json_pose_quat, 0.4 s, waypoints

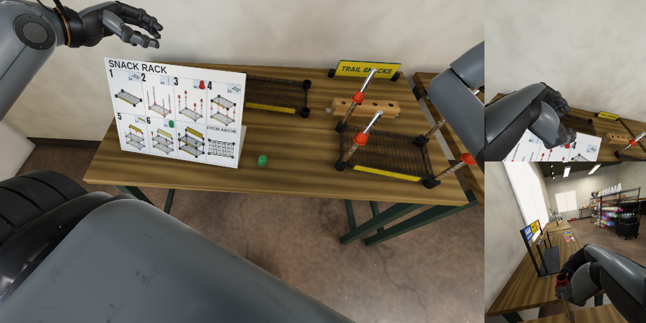R 830 -310 274, 74 -5 -67, 1 -100 8, 18, tips 17 28 124, 25 64 125, 6 62 124, -14 43 56. L 451 439 380, 49 -71 -50, -83 -56 -1, 34, tips 16 -22 124, 26 -72 125, 6 -72 125, -13 -40 66. Base. Camera 111 33 643, 47 25 -85, 47 -88 0
{"right": {"position": [0.830, -0.310, 0.274], "rotation": [0.035, 0.915, 0.023, 0.402], "gripper": 0.018, "thumb": [0.017, 0.028, 0.124], "index": [0.025, 0.064, 0.125], "middle": [0.006, 0.062, 0.124], "ring": [-0.014, 0.043, 0.056]}, "left": {"position": [0.451, 0.439, 0.380], "rotation": [0.231, 0.765, -0.408, 0.441], "gripper": 0.034, "thumb": [0.016, -0.022, 0.124], "index": [0.026, -0.072, 0.125], "middle": [0.006, -0.072, 0.125], "ring": [-0.013, -0.040, 0.066]}, "base": [0.000, 0.000, 0.000]}

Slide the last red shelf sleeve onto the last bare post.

{"right": {"position": [0.830, -0.311, 0.273], "gripper": 0.003, "thumb": [0.018, 0.039, 0.122], "index": [0.024, 0.057, 0.123], "middle": [0.006, 0.060, 0.124], "ring": [-0.013, 0.042, 0.057]}, "left": {"thumb": [0.017, -0.022, 0.124]}}
